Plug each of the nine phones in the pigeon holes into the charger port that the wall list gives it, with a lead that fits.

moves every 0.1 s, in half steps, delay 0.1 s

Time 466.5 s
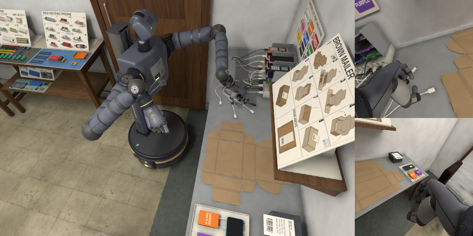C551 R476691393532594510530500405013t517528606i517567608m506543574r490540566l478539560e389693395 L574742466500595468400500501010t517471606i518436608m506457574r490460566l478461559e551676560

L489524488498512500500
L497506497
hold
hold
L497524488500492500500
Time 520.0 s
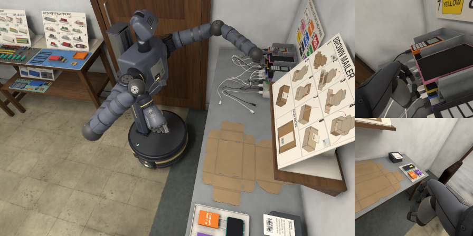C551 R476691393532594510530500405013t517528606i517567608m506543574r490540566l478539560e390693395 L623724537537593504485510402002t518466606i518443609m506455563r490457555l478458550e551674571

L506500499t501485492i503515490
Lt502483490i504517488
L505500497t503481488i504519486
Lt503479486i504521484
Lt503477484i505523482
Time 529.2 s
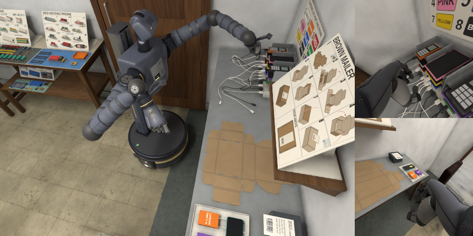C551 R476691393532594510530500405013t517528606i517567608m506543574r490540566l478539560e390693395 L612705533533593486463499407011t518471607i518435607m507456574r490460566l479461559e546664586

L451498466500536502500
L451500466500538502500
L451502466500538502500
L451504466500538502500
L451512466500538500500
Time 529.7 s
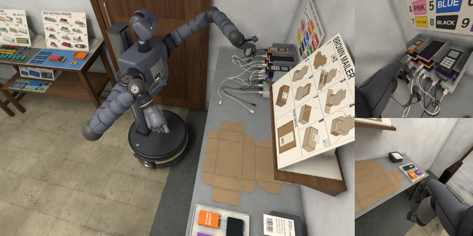C551 R476691393532594510530500405013t517528606i517567608m506543574r490540566l478539560e390693395 L598704524526594476433500426011t518471607i518435607m507456574r490460566l479461559e544663593

L451520466500536500500
L451530466500536502500
L453538466500538502500
L452546464500538502500
L451552466500536500500e504514507
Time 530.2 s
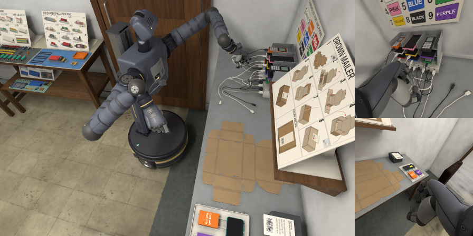C551 R476691393532594510530500405013t517528606i517567608m506543574r490540566l478539560e390693395 L584710514516594470412500453011t518471607i518435607m507456574r490460566l479461559e544665597

L451554466500536500500
L450554464500538500500
L450556464500538502500
L451556466500538502500
L451554466500538500500
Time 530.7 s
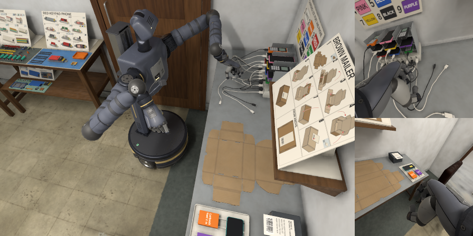C551 R476691393532594510530500405013t517528606i517567608m506543574r490540566l478539560e390693395 L570725505505594467401500486011t518471607i518435607m507456574r490460566l479461559e546671598

L451556466500536500500
L452560464500536500500
L455564465500536500500e512524481
L461560472500530500500
L471550480500520500500
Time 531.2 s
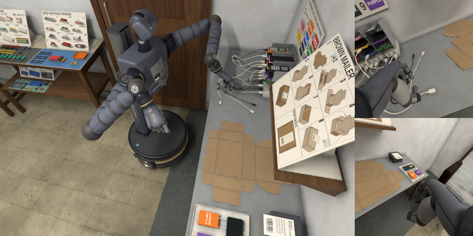C551 R476691393532594510530500405013t517528606i517567608m506543574r490540566l478539560e390693395 L557741495493594468402500520011t518471607i518435607m507456574r490460566l479461559e549677594

L485528489498510500500
hold
L500500502500500500500
hold
L500504498
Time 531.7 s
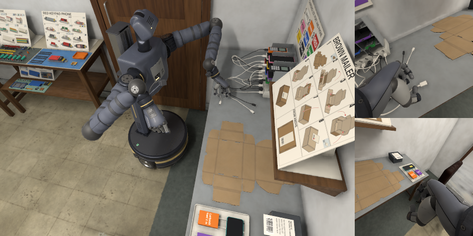C551 R476691393532594510530500405013t517528606i517567608m506543574r490540566l478539560e390693395 L553747493490594468405500530011t518471607i518435607m507456574r490460566l479461559e550681592

L497524486
L494544477
L495550479
L497544488
L500524498
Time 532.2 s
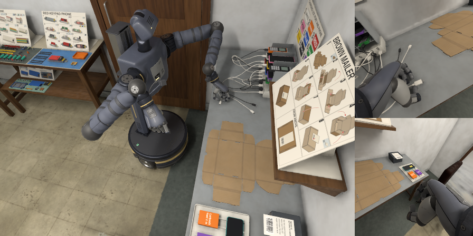C551 R476691393532594510530500405013t517528606i517567608m506543574r490540566l478539560e390693395 L552755489490595469405500530011t518471607i518435607m507456574r490460566l479461559e552685586

L500510502
Lt499500500i500502500
L500508500t499496498i500505498m500500497r500500497l500500498
Lt500491497i501509496
L500508502499500496500t501485494i503514493m500500497r500500497l501500497
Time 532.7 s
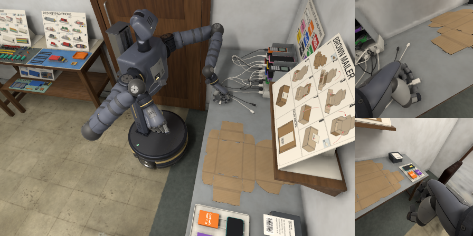C551 R476691393532594510530500405013t517528606i517567608m506543574r490540566l478539560e389693395 L552757488490594468405500530009t518470605i518437607m507456573r490460565l479461559e552687585

L500506502499500494500t502484494i503515493m500500497r500500497
L500504502499500496500t501485494m500500497l501499498
Lt501484493i502516492m500500497r500500497l500500498
Lt501484491i504517490m500500497l500500498
Lt501484491m500500497r500499497l500500498
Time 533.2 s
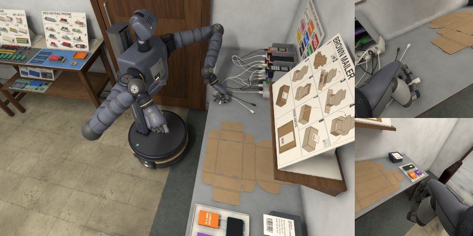C551 R476691393532594510530500405013t517528606i517567608m506543574r490540566l478539560e389693395 L552757488493594468405503530001t519465605i518441606m507456568r490460561l479460555e552688586

Lm500500497l500499498
L500508500500500500500
L500510502490500502500m500499498r500499498l500499498
L502510501479500507500
L502512501472500511500
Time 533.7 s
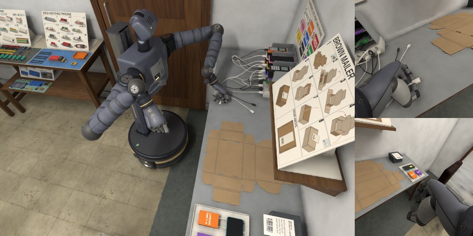C551 R476691393532594510530500405013t517528606i517567608m506543574r490540566l478539560e390693395 L552757488493593465405504530002t519465605i518441607m507456564r490459558l478459552e552689587

L500512502471500509500r500499499l500499499e490534545
Re502502500 L500512500477500507500
L500510500485500506500
L500498500499500504500
L500482500511500502500
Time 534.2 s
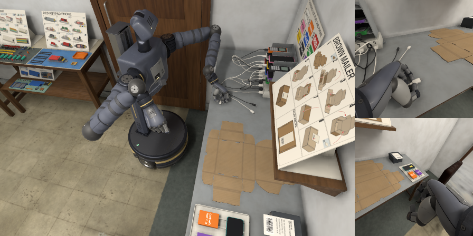C551 R476691393532594510530500405013t517528606i517567608m506543574r490540566l478539560e390693395 L552757488487583445405504529002t519465605i518441607m507455563r490458556l478458551e550695597

L500468498514500499500t500485492i503515491m500500499r499499500
L498462499514500499500t499489494i502512493r499499499
L500464500514500499500t499494497i502508496m500499499
L502470500512500499500
L502484500
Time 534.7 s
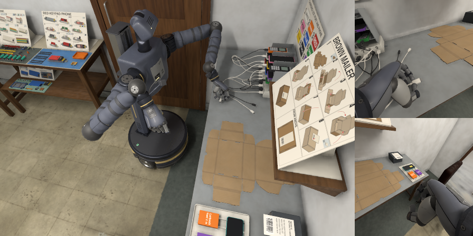C551 R476691393532594510530500405013t517528606i517567608m506543574r490540566l478539560e390693395 L552750488487588455405501530002t518465605i518441607m507455562r490457555l478458551e550686593

L500494500
Lt500492496i501509495m500501500
hold
L500498502502498500500
L503488514502488500500
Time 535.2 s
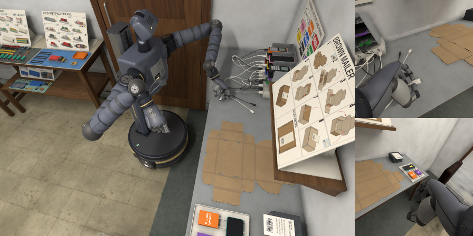C551 R476691393532594510530500405013t517528606i517567608m506543574r490540566l478539560e390693395 L552748488487590458404500529002t518465605i519441607m507455562r490457555l478458551e550684592

L509476529500478500500
L514466540500470500500
L515460548502464500500e490474519
L515460548502462500500t501491496i502510494m500500501e490470517
L517460547502462500500t501489495i502512493
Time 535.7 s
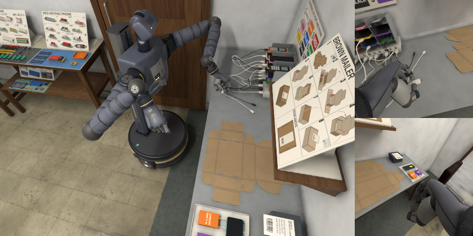C551 R476691393532594510530500405013t517528606i517567608m506543574r490540566l478539560e390693395 L555740498498590457400500505002t518465605i519441607m507455562r490457555l478458551e549681596

L520460549502462501500t501487494i501514492
L522460550502462501500t501485492i500515490
L526460549502462500500t502483490i499516489
L532462548502462500500t503481488i500518487
L538462547502460501500
